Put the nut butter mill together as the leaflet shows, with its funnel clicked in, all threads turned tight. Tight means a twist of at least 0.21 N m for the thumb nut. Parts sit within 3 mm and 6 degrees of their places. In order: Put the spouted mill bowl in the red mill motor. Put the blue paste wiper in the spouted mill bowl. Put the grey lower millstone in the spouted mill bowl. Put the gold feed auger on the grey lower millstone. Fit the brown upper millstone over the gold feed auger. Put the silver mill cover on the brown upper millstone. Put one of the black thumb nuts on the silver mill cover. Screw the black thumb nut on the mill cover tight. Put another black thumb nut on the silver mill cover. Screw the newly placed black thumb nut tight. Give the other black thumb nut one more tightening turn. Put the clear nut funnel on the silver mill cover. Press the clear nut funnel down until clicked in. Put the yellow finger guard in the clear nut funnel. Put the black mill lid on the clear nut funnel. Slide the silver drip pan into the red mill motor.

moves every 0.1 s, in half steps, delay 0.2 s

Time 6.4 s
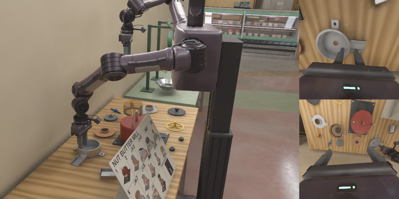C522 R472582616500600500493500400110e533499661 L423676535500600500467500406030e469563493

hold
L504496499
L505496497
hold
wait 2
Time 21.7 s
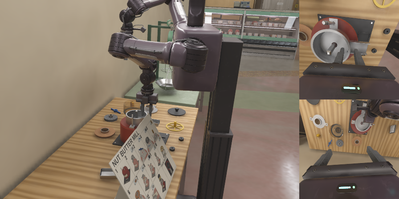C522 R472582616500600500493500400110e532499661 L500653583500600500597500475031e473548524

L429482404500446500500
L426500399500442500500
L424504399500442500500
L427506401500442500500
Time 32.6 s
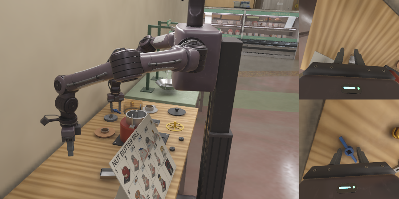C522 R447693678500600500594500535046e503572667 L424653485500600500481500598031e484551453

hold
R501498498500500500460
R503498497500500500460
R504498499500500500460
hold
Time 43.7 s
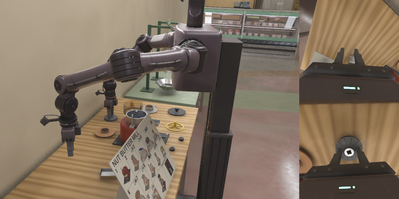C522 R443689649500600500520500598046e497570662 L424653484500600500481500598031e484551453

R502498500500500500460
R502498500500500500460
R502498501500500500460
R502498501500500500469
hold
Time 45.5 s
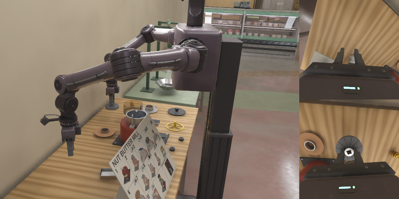C522 R446667645500600500512500599027e504555671 L424653485500600500481500598031e484551454

R566444414500450498500
R566452406500448498500
R567460403500446500500
R568462405500446500500
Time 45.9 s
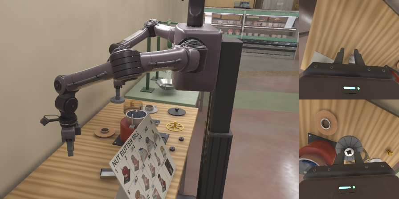C522 R456649630500600500482500598027e508548673 L424653484500600500481500598031e484551454

R570468405500446498500
R569474403500446498500e449480451
R570482405500446500500e445482441
R565492412498450500500e448492437
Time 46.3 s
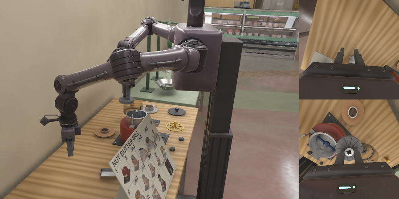C522 R473640606500600500440500580027e502544668 L424653484500600500481500598031e484551454

R549506439500464498500
R527516467500480498500
R509520487
R502516500
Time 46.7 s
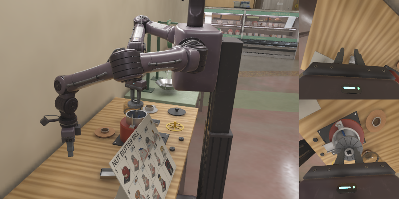C522 R486639588500600501415500553027e491542655 L424653484500600500481500598031e484551454

R503508503
hold
hold
hold
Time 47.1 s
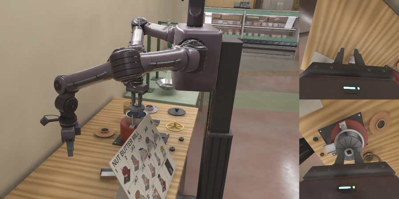C522 R487643586501600500414500551027e489544653 L424653484500600500481500598031e484551454

hold
hold
R501498504
hold
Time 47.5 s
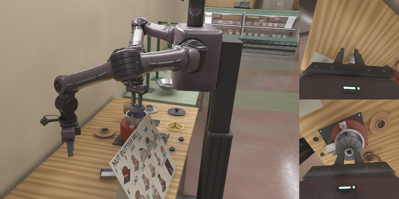C522 R487643586501600500414500551027e489544653 L424653484500600500481500598031e484551454

hold
hold
R502504501
R502510501500500502500
R504512501
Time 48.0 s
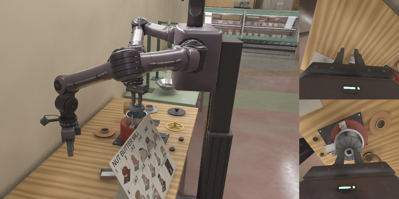C522 R487643587501600500414500551027e489544653 L424653484500600500481500598031e484551454

R502512501
R502512501
R502510501
hold
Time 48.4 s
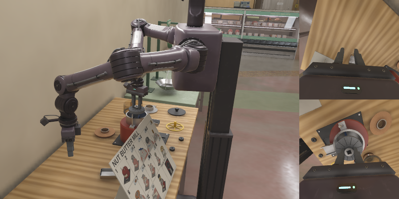C522 R487646587500600501414500551027e488546653 L424653484500600500481500598031e484551454

hold
hold
R502516501
R502532501
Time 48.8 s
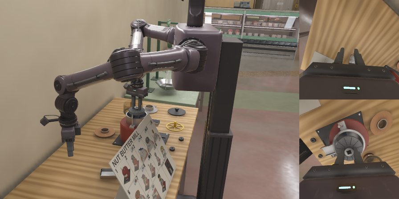C522 R487647587500600501414500551027e488547653 L424653484500600500481500598031e484551454

R502534501
R502530501
R502522501
R502516501
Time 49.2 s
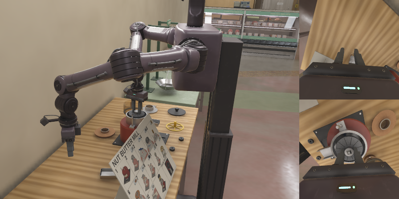C522 R487654587500600501414500551027e487551652 L424653484500600500481500598031e484551454

R502508501
hold
hold
R502500501498500500521
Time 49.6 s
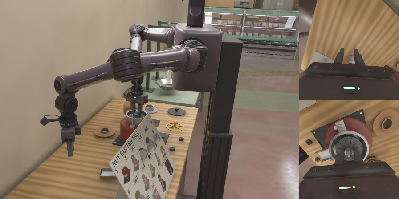C522 R487657587500600501414500551027e487553651 L424653484500600500481500598031e484551454

hold
hold
hold
hold
hold
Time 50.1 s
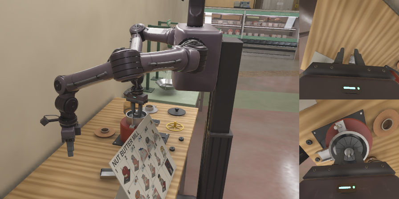C522 R487657587500600500414500551037e487553652 L424653484500600500481500598031e484551454

hold
hold
R502466501500500500506
R502434508500502500500
R499430537500512500500e532452540
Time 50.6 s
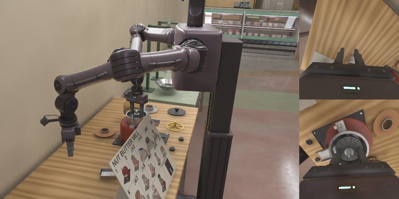C522 R487657587500600500414500551048e487553652 L424653484500600500481500598031e484551454

R496444575500522500500
R492468603500530500500
R489492618500536500500
R488506622500536500500
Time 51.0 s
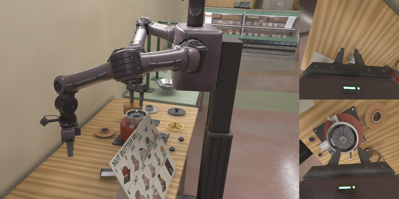C522 R486643598499600500420500560054e495545662 L424653484500600500481500598031e484551454

R488514620502536500500
R491520617502536500500
R491524615500536500500
R491528615500536500500
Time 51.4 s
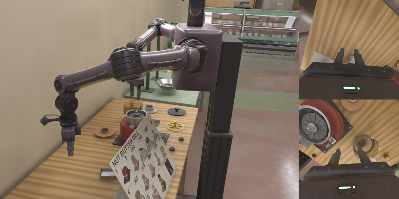C522 R483645624500600500440500580054e518547679 L424653485500600500481500598031e484551454

R489530616502536500500
R489530616502536501500
R488530614500536502500
R490532611500536500500
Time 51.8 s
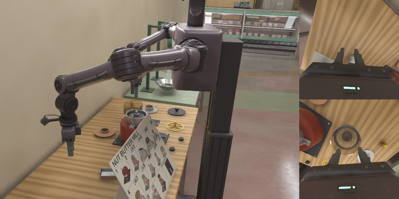C522 R481650647500600500461500592054e536552686 L424653484500600500481500598031e484551454

R488536612502536500500
R489544610502534501500
R490550605502532501500
R491556601500532502500
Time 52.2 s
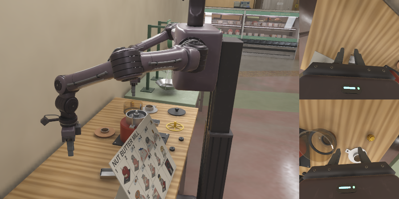C522 R478660676500600500492500600054e542554687 L424653485500600500481500598031e484551454

R490560593500530502500
R494556569502522500500
R497546540502514500500
R500526516
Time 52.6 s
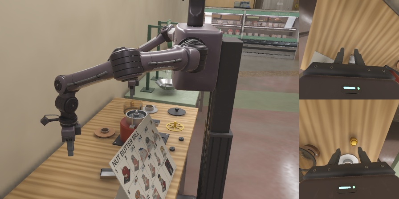C522 R475673697500600500515500599054e535557685 L424653485500600500481500598031e484551454

hold
hold
hold
hold
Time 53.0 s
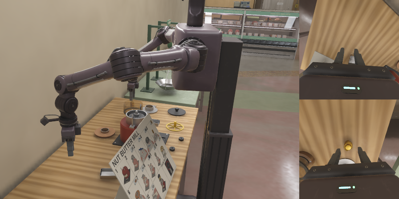C522 R475678701500600500519500598054e530560684 L424653485500600500481500598031e484551454

hold
R499498496
R501496494
hold
